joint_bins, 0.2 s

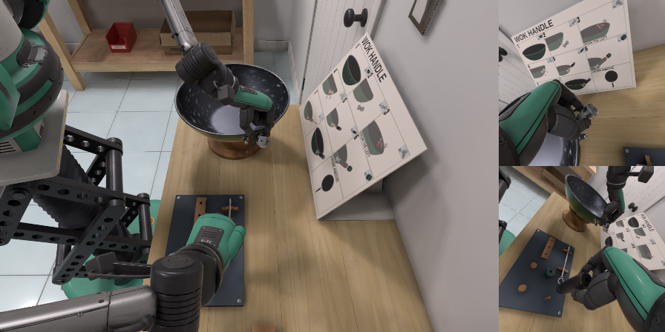R joints 35 111 -57 112 148 -49 -86, 335 -395 159, 3 7 -100, 47 88 8, 12, tips 15 26 124, 15 62 126, 7 45 63, -10 43 56, -22 42 51. L joints 105 -1 -114 86 61 -62 112, 499 -154 155, 3 -21 -98, -99 -11 -1, 0, tips 16 -36 123, 16 -54 125, 7 -45 63, -11 -43 56, -22 -42 51. Torso joints 303. Base. Camera 341 -603 646, 17 60 -78, 96 -29 -1

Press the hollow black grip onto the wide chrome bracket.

133 106 135 107 133 101 114 0 128 128 128 128 128 128 128 128 128 128 128 128 128 128 128 128 128 128 129 128 128 128 0 128 128 128 128 128 128 128 128 128 128 128 128 128 128 128 128 128 128 128
